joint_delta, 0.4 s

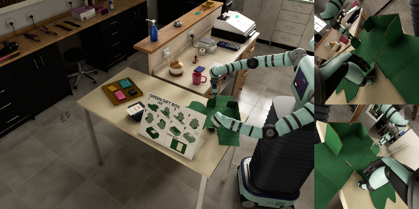R joints 58 35 -50 53 124 -84 -51, 556 -166 924, 0 0 -100, 2 100 0, 24, tips 13 21 104, 18 57 105, 4 58 105. L joints 50 25 -27 56 104 -94 -42, 549 143 912, 0 0 -100, -6 100 0, 24, tips 12 -21 105, 18 -57 105, 3 -58 105. Torso joints 342. Base. Camera 728 1325 2113, 14 -74 -65, -99 -16 -2

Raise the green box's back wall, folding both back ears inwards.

R496475498478483517485495t500503500i500497500m500496500 L502478493482480523489493t500495500i500505500m500504500 B500500500
